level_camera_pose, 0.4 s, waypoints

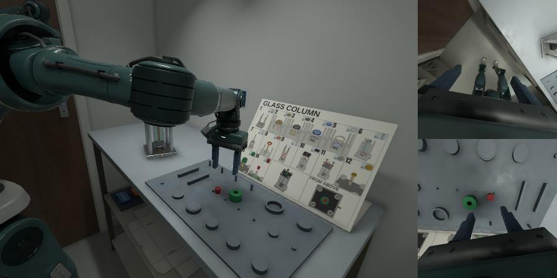R 59 316 586, -1 100 0, -85 -1 53, 58. L -614 73 873, 0 100 0, 97 0 -25, 110. Base. Camera 412, 1 36 93, 100 -3 0
R515579396499600500415499553058 L346518468500600500597500475110 B500500500

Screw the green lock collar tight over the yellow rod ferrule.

R523587387500600500412500547058
